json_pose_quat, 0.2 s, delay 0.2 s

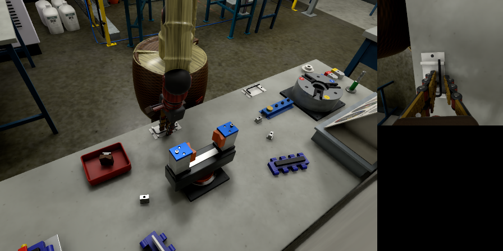R 280 -331 25, -22 8 -97, 92 -31 -23, 18. Camera 684 -769 692, -39 56 -73, 78 63 7
{"arm": {"position": [0.280, -0.331, 0.025], "rotation": [0.095, -0.808, -0.578, 0.066], "gripper": 0.018}}

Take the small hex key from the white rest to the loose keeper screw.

{"arm": {"position": [0.279, -0.331, 0.025], "gripper": 0.000}}
